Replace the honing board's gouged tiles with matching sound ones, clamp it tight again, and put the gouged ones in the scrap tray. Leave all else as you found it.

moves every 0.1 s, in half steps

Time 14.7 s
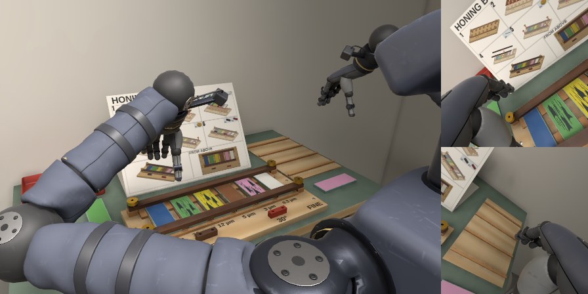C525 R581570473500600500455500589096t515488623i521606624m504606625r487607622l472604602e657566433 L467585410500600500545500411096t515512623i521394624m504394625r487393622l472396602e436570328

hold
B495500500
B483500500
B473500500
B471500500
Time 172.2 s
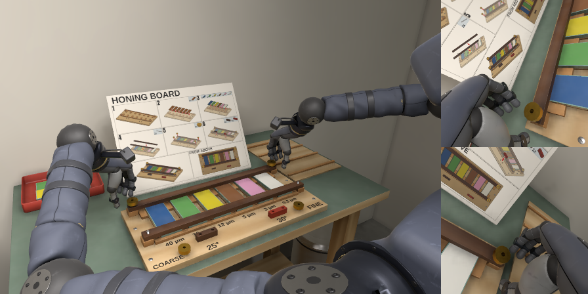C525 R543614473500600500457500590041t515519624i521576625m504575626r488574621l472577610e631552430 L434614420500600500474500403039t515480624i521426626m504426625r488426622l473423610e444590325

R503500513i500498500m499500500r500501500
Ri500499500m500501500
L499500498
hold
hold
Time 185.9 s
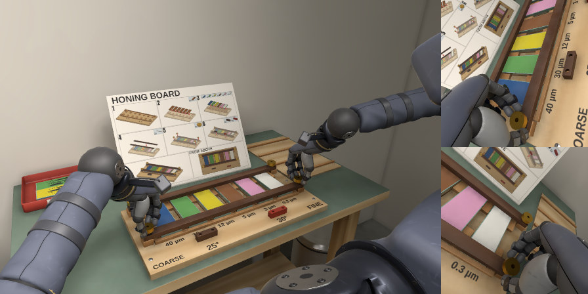C525 R553614446500600500450500587027t515525624i522567625m504567625r488561622l473563609e644547426 L457613391500600500474500403027t515475624i521433626m504433625r487439622l472438610e440587292

Ri499508500m500507500r500511500l500511500 Lt500506500l501488500
Rt500496500r500511500l500510500 Lt500503500l500490500
Rt500499500i500501500r500506500 Li500499499l500494499
L500500500
hold
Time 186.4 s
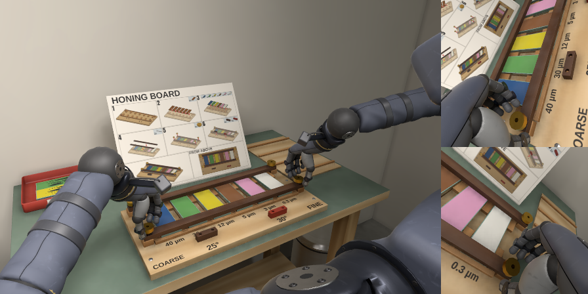C525 R552614446500600500450500587040t515519624i521574625m504574625r488575622l473576610e644547426 L457613391500600500474500403040t515481624i521426625m504426625r487425622l472423609e440587292

R493500495 L494500502
R462500477 L470500507
R444500461 L454502505
R483502462 L475502477
R538500473e536496490 L513502450
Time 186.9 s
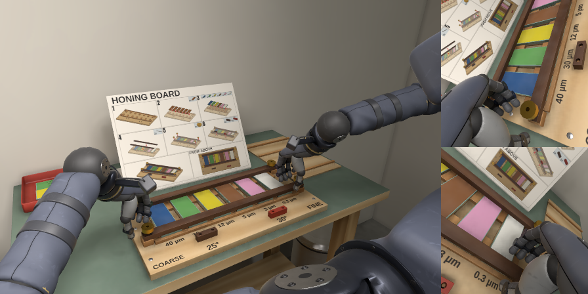C525 R545614439501600500450500586040t515519624i521574625m504574625r488575622l473576610e637546427 L450614390500600500474500403040t515481624i521426625m504426625r487425622l472423609e440587291

R572498502e570504483 L554496452
R575500531e572516484 L579496473
R559502552r499490499e552516487 L582498501i502515500
R529500559m499491498r500497500e520508496 L569500526i500511499m503511498
R482498550i499494499m500498499r500499500 L527500548i500502500m501505499r502505499
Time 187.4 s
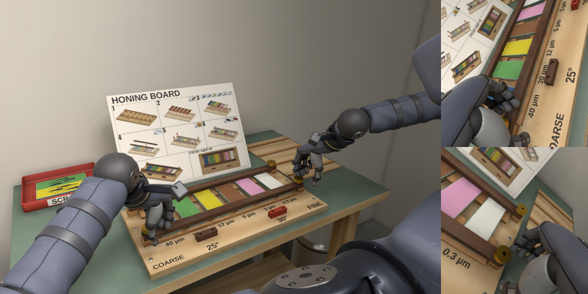C525 R559614448500600500449500586041t515519624i521575626m504574625r487574622l473576610e650548424 L466613387499600500475500403039t515481624i521427625m504425625r487424622l472423609e440587290

R443502532r500501500 L482502559i500499500m500501500
R428502501i500499500m500501500 L446504548
R433498467i500501500 L431500524
R451498442t512510501e450484506 L430498491
R476500437t512514500 L431500464t487498500r500499500
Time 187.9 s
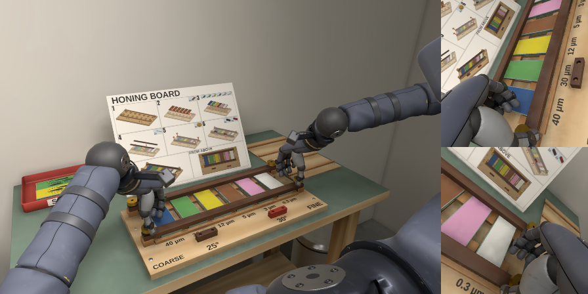C525 R546614447500600500449500586046t511513624i521574625m504574625r487575622l473576610e636546427 L458613396500600499474499403042t530483624i521426625m504426625r488426621l472423609e440589298

R516502450t503504500m500500501 L463502447t484494499
R555500472t499500500 L516500442t495498499
R578498502t498498500 L559494455t499500500
R575500531e574512482 L580496474
R558502550m499493498r500491499e551510486 L584498500499504498500t501500501i502515500
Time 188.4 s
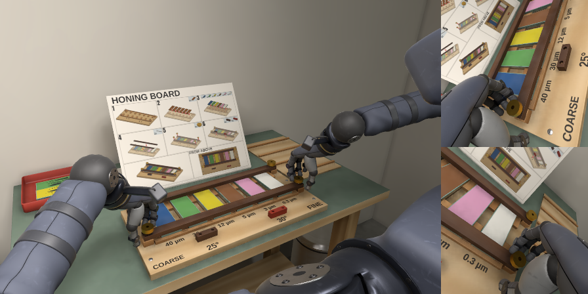C525 R554614442500600500449499586045t515519624i522579625m504581627r487576622l473576610e648547425 L458614385500600501476501403048t514481624i520419626m501416627r488425621l472423609e441584285

R528500558i499495500m499491498r500498500e517508496 L567498524t501500500i501509499m503510498
R480498551i499494500m500498499e474502509 L527498548i500502500m501505499r501505500
R443502532i500498500r500501500e443494516 L481504561i501499500m500501500
R426502499m500501500e430490517 L445504549
R433500467i500501500e432488513 L430500522m500499500
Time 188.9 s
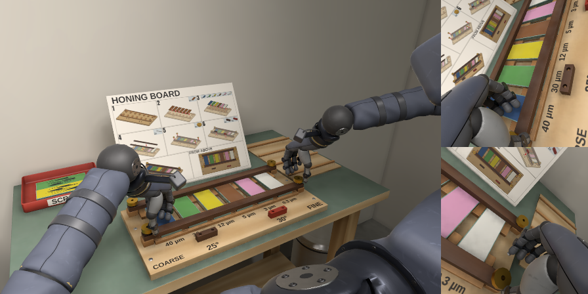C525 R552614452501600500450501586045t509514624i521574625m504573625r487575622l473576610e641547426 L463614395500600500474500403039t515481624i521427625m504426625r488425622l472423609e440590299

R451498442t512510501i500501500 L430498488i500499500
R476500437t511514500 L431500464
R516502450t503504500 L465502449t485493500
R555500472t499500500 L518500443t496498500
R578498502 L561494454t500499500
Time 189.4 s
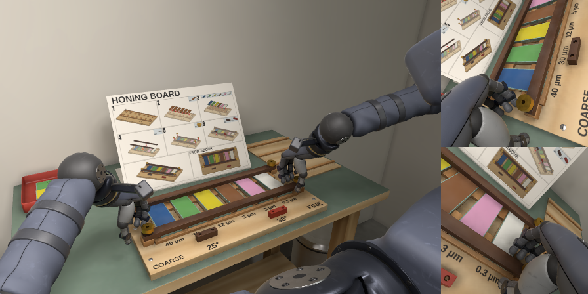C525 R548614438500600501449500586038t517521624i521574625m504574625r488580622l473576610e640545427 L451614387500600501475501403041t513480624i520422626m504426625r488426622l472423609e441586287

R575500531e574510482 L582498473
R558502550m499493499r500491499 L582498501i503515500
R526500556m500492499r500498500 L565498524i501509499m502511498
R480500551i499493500m500498500 L527500548i500502500m501505499
R442502533i500498500m500500501r500501500 L482502559t500501500i500499500m500501500
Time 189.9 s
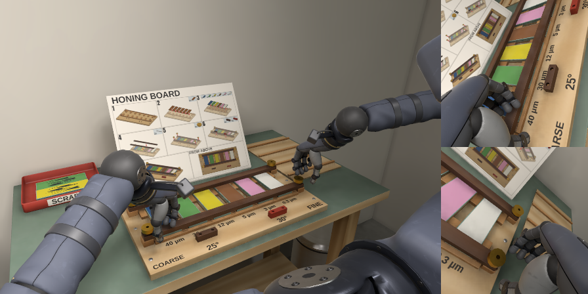C525 R557614450500600500450500586039t515520624i521574625m504573625r488574622l473576610e648548425 L467613390499600501474500403038t515480624i522428625m504426625r488425622l472423609e440589294

R426502499m500501500e429486515 L446504548e499508543
R433498467i500501500e432484510 L430500522e499496514
R451498442t513509501e453488506 L429498490
R476500437t513514500e476488499 L431502464t487498500
R516502450t503504500 L465504449t485493499
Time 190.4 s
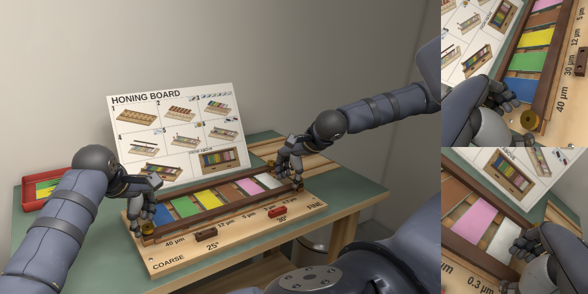C525 R544614442500600500450500586040t516519624i521574625m504574625r488575622l473576610e635545427 L451614393500600500474500403041t517483625i521426625m504426625r488425622l472423609e440588294

R555500472t499500500 L518500443t496497500
R578498502 L559494455t500499500
R575502531 L582496473
R558504550r499491499e552512487 L584496500t502501500i502515499
R532500554m499492499r500498500 L569498517i500509499m503511498
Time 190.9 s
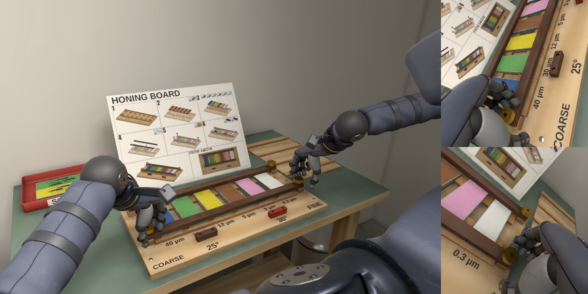C525 R556614444500600500449500586044t515520624i522581626m504577626r488576622l473576610e650547424 L460614385500600501475501403045t514480624i521423626m502417626r486422622l472423609e441586287

R510498536i499494499m500498500 L538498517i500501500m501505499
Ri500499500 Lm500501500
R497500503m500501500
Li500499500m500499500
Lm500499500
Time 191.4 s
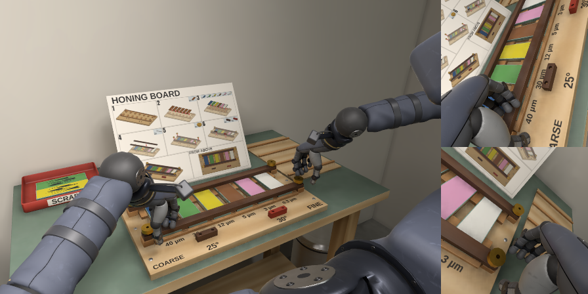C525 R559614449500600500450500586040t515519624i521574626m504574625r488574622l473576610e651548424 L467614388500600500474500403039t515481624i521426625m504426625r488425622l472423609e440587291

hold
L500502503
hold
hold
R496500501 L501498504
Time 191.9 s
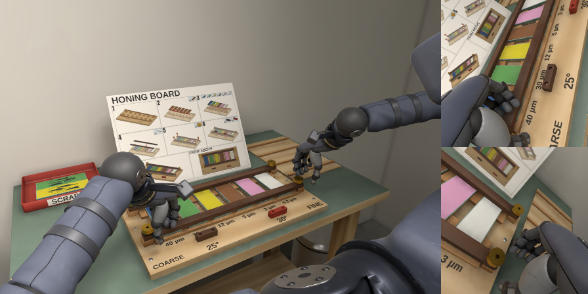C525 R559614449500600500450500586040t515519624i521574626m504574625r488574622l473576610e651548424 L467614388500600500474500403040t515481624i521426625m504426625r488425622l472423609e440588291

R473500512 L492500528
R447500518 L474500550
R430502501 L449502548
R431502471e431486511 L431502527
R448498444t511509500e449482504 L430500494
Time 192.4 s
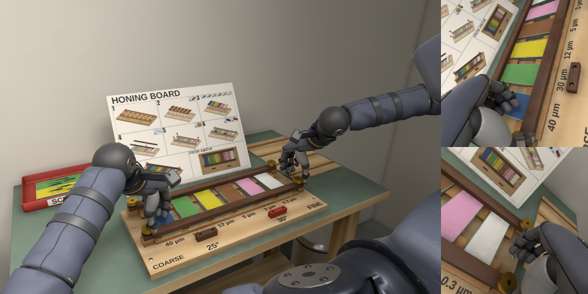C525 R548614449501600500450501586051t505508624i521574626m504574625r488574622l473576610e638546427 L460614397501600499474500404043t527483624i521426625m504426625r488425622l472423609e440591300

R470498436t513514500 L429500465t490497500
R512502448t503505500 L458502447t485494500
R552502469t499500500 L512502443t493496499
R578498500 L555496454t497499500
R577500529e574512482 L579496473t499500500
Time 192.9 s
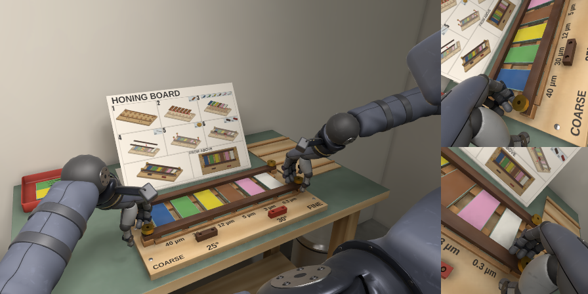C525 R551614439499600501449499586042t515520624i521574626m505580626r488582623l473576610e643546426 L454614386500600501475501403045t514480624i519414626m503425625r488425622l472423609e441586286

R560504549m499494499r499491499e554510486 L582496499i502514499
R529502556m499491498r500498500 L568498521m502510498
R484500550i498493499m500498500 L529500546i500501500m501505499
R447500537i499498499r500501500 L486502561m501501500
R427502504 L450502550m500500501
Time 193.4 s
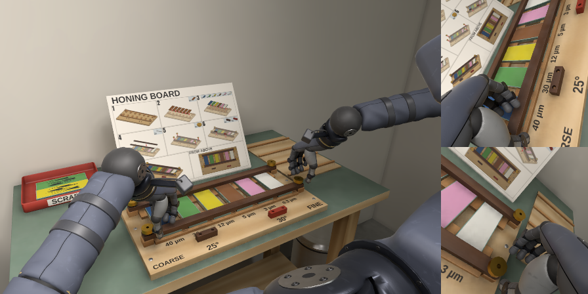C525 R554614452500600500450500586040t514519624i521573625m504574625r488574622l473576610e645547426 L465614394500600500474500403039t515480624i521427625m504426625r488425622l472423609e440591297

R430500470i500501500e429486512 L431500527
R450498443t511509501e447484505 L428498492
R470498436t513514501e473486499 L429500465t490499500
R512502448t504505500e513492494 L456502448t485496500e500470435
R551500468t500501500 L511502444t493497499
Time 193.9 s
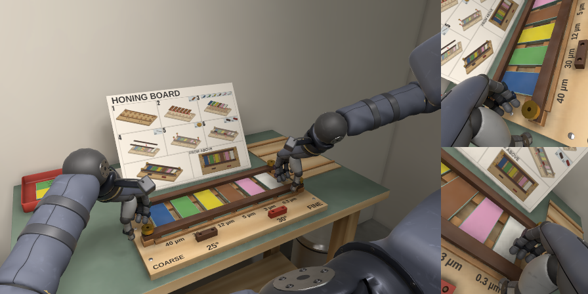C525 R543614440500600500449500586039t516520624i520574625m504574625r487575622l473576610e636544427 L450614392500600500475500403041t518482625i521426625m504426626r488425622l472423609e440588291

R577498501t498499500 L555494454t497499500
R577500529 L579496470t499500500
R561502551t499499500r500490499 L582498499i502513499
R532502557m499491498r500497500 L569500523i501508499m502510498
R484500550t500499500i499493500m500498500r500499500e477498507 L530500545i500501500m501505498
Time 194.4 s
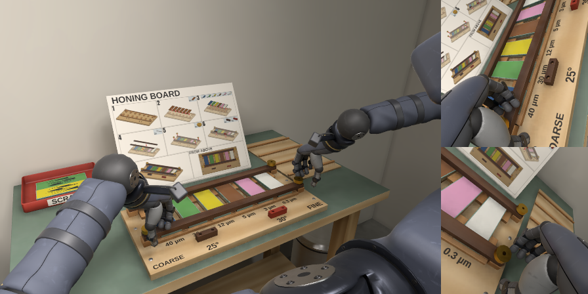C525 R559614447500600500450500586040t515520624i521576625m504574625r488574622l473576610e651548424 L466614387500600501474500403040t515481624i521427625m503425626r487424622l472423609e440587290

R444500536i500498500r500501500e442488515 L485500560m501501499
R427502504m500501500e428488516 L447504549
R430500470i500501500e432488513 L431502527m500499501
R450498443t512509501e448488507 L431498493
R473498437t513514500e474488501 L429500465t490498500
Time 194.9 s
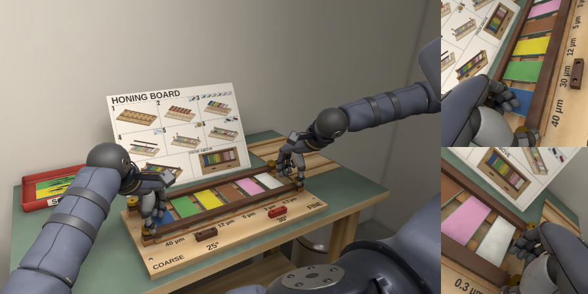C525 R545614445500600500450500586043t513516625i521574625m504574625r488575622l473576610e635545427 L457614396501600500474500404044t531485624i521426625m504426625r488425622l472423609e440590298

R510502447t503505500e512496495 L456502448t485496500
R551500468t499500500e551498489 L511502444t493497500
R577498501 L555494454t497499500
R577500529 L581496471t499500500
R561502551499504498500r499490499 L582498499t501500500i502513500
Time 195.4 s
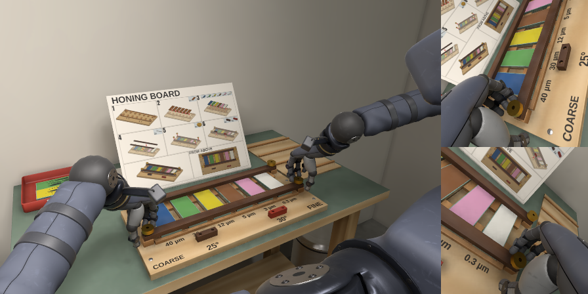C525 R554614442499600501449499586045t515520625i522579626m505582626r488577622l473576610e647546425 L458614386500600501475501403047t514481624i520420626m502417627r488425622l472423609e441585285

R532502557m499491499r500497500 L568498521i501509499m502510498
R487500547i499493499m500498500r500499500 L529498541i501502500m501505499
R451500528i500498500r500501500e449490514 L484502553i501499500m500501500
R429502497e432484515 L448504544i500498500
R432500469i500501500e431484511 L431500524m500499500
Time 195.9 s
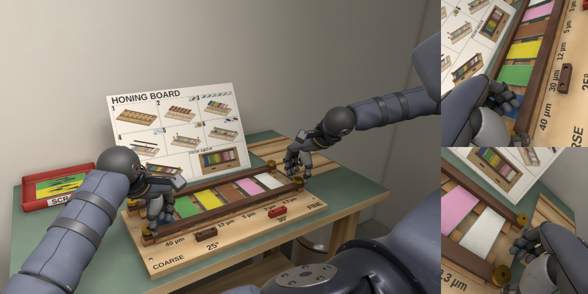C525 R551615450501600500450501587046t507513624i521574625m504574625r487575622l473576610e642546426 L462614395500600500474500404040t517481625i521426625m504426625r488425622l472423609e440591298

R449498449t509507500 L432498497
R473500447t506509500 L434500480t490498500
R511502457t501502500 L460502484t489493499
R547500479 Lt497498499
R570498506 Lt500499500
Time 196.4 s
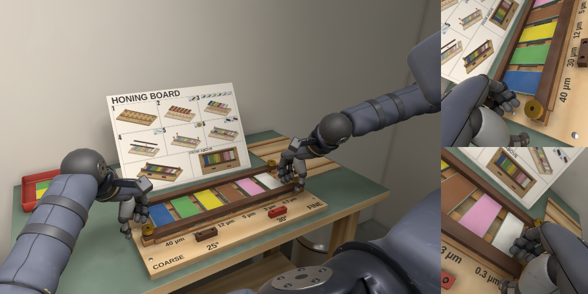C525 R548614439500600501450499587039t516520625i521574625m504574625r488578622l473576610e639544426 L449615393501600500474500403039t513480624i521426625m504426625r488425622l472423609e440590294

R573500530e572510484 Lt502501500
R554504546r500494499 L500498500
R534504553i499495500m499493499r500499500
R514502535i500494500m500498500
R502500514i500499500m500500499
